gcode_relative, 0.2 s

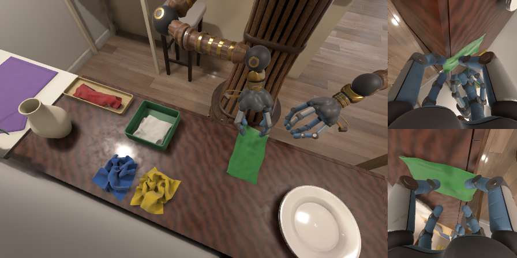R 603 4 72, 37 30 -88, -73 67 -8, 81, tips 0 -50 179, 51 0 179, 0 50 179, -49 0 179. L 546 164 69, 53 -55 -64, 79 59 16, 45, tips 0 32 179, 33 0 179, 0 -33 179, -33 0 179. Base. Camera 1036 -112 745, -44 -15 -88, -35 93 2

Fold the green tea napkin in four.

T1 G91 G1 X-12.6 Y-2.5 Z5.1 A2.7 B-3.8 C0.9 S71.3
T1 M100 (thumb) 0.0 2.2 -0.2
T1 M100 (index) -2.2 0.0 0.0
T1 M100 (middle) 0.0 -2.6 -0.2
T1 M100 (ring) 2.6 0.0 -0.2
T2 G91 G1 X-6.3 Y-9.0 Z-6.7 A-0.1 B-2.4 C-0.5 S45.7
